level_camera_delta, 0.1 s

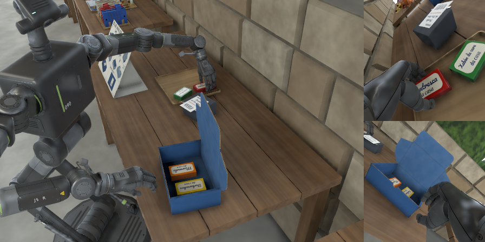R -171 822 724, 38 91 19, 81 -42 41, 31, tips 15 24 124, 21 70 125, 4 69 126, -12 70 121, -27 72 110. L 64 945 1527, 0 100 0, -40 0 92, 58, tips 15 -9 125, 21 -84 125, 4 -80 126, -13 -81 122, -27 -82 111. Base. Camera 973, -4 61 79, 100 6 0

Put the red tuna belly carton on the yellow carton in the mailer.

R500500500500500500501t500500500m500500500r500500500l500500500 L500500500500500500497t500499500i500501500m500501500r500505500l499492498 B500500500
